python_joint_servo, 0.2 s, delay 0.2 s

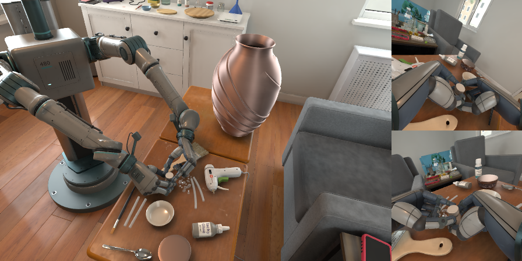R joints 102 -8 32 44 -3 -8 34, 761 128 19, 14 74 -66, 98 -17 1, 23, tips 18 30 122, 23 67 123, 7 69 123, -8 29 64, -17 31 57. L joints 112 7 -5 58 -98 55 118, 762 134 49, 13 -88 -46, -99 -14 -1, 10, tips 15 -27 122, 15 -69 123, 6 -36 87, -9 -31 78, -18 -32 70. Torso joints 526. Camera 1169 -124 661, -57 49 -65, 62 78 5
right.servo_j([1.786, -0.138, 0.561, 0.765, -0.058, -0.132, 0.589])
right.gripper.move(0.023)
right.move_thumb(0.018, 0.030, 0.122)
right.move_index(0.023, 0.067, 0.123)
right.move_middle(0.007, 0.069, 0.123)
right.move_ring(-0.008, 0.029, 0.064)
right.move_little(-0.017, 0.031, 0.057)
left.servo_j([1.950, 0.117, -0.096, 1.007, -1.705, 0.952, 2.060])
left.gripper.move(0.010)
left.move_thumb(0.015, -0.027, 0.122)
left.move_index(0.015, -0.069, 0.123)
left.move_middle(0.006, -0.036, 0.087)
left.move_ring(-0.009, -0.031, 0.078)
left.move_little(-0.018, -0.032, 0.070)
torso.move(0.526)

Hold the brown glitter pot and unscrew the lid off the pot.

right.servo_j([1.775, -0.141, 0.563, 0.755, -0.056, -0.141, 0.589])
right.gripper.move(0.006)
right.move_thumb(0.022, 0.075, 0.094)
right.move_index(0.020, 0.041, 0.114)
right.move_middle(0.005, 0.044, 0.111)
right.move_ring(-0.008, 0.028, 0.063)
right.move_little(-0.017, 0.031, 0.058)
left.servo_j([1.946, 0.115, -0.095, 1.001, -1.704, 0.950, 2.063])
left.gripper.move(0.000)
left.move_thumb(0.016, -0.044, 0.117)
left.move_index(0.017, -0.051, 0.120)
left.move_middle(0.007, -0.035, 0.085)
left.move_ring(-0.009, -0.031, 0.076)
left.move_little(-0.017, -0.032, 0.069)
